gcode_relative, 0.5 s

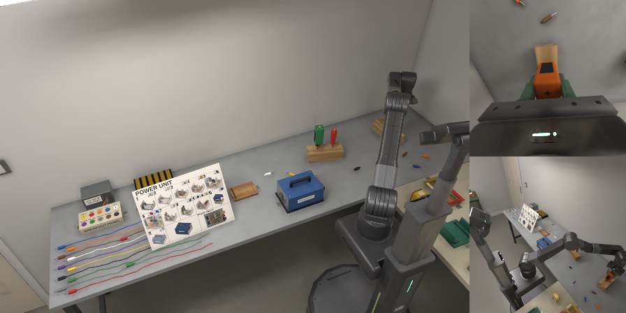R 570 -489 190, 0 0 -100, 0 100 0, 42. Base. Camera -732 833 1470, 71 -20 -67, -33 -94 -8

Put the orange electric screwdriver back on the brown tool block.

G91 G1 X-0.6 Y-0.4 Z1.0 A0.1 B0.0 C0.0 S59.7
